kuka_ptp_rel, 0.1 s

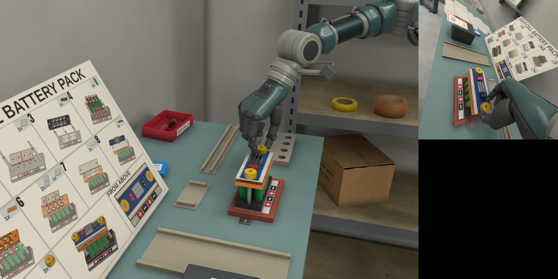R joints 122 67 -124 123 101 -44 -5, 455 -148 101, 0 0 -100, 58 82 0, 11, tips 15 28 124, 16 65 126, 6 44 74, -10 41 66, -21 39 59. Torso joints 628. Base. Camera 289 666 517, 30 -85 -44, -94 -33 0

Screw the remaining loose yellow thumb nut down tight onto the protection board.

PTP_REL {A1 0.47, A2 0.01, A3 -0.50, A4 0.72, A5 -2.42, A6 0.29, A7 4.06}
GRIP(5.5)
SET_thumb({thumb_x 0.0, thumb_y 1.1, thumb_z 0.0})
